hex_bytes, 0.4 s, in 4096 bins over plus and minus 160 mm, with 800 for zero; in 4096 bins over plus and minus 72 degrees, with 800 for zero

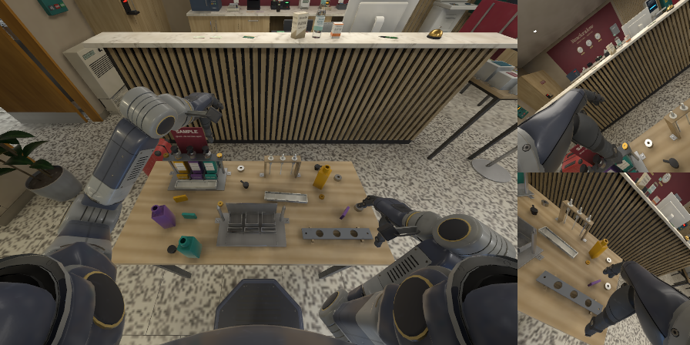R 333 500 199, 0 100 0, 0 0 100, 96, tips 15 -12 123, 24 105 124, 6 106 125, -10 40 66, -22 39 60. L -137 326 451, 13 92 36, -14 38 -91, 96, tips 15 12 123, 24 -105 124, 6 -106 125, -10 -40 66, -22 -39 60. Base. Head 0 52. Camera 724, 0 79 61, 100 0 0

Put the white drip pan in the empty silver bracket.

8058007FE800800800000800800800800800800800800800800800800800800800652BAD8B37147AC832000800800800800800800800800800800800800800800800800800800800800
